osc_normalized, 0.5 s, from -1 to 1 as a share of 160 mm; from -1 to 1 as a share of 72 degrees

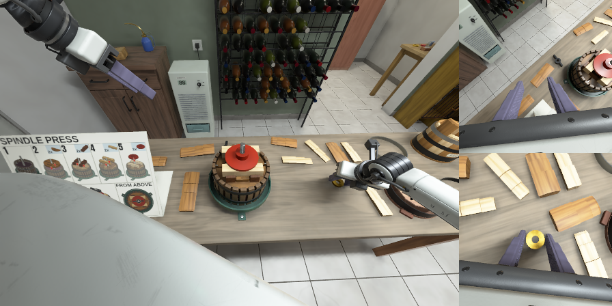R 622 -218 17, 43 2 -90, 4 -100 0, 45. L 412 422 350, 52 -8 -85, -14 -99 0, 54. Base. Camera 140 33 575, 58 27 -76, 43 -91 0

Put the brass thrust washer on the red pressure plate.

[-0.002, 0.004, 0.124, 0.000, 0.000, 0.000, 0.54, 0.000, 0.000, 0.000, 0.000, 0.000, 0.000, 0.16, 0.000, 0.000, 0.000]
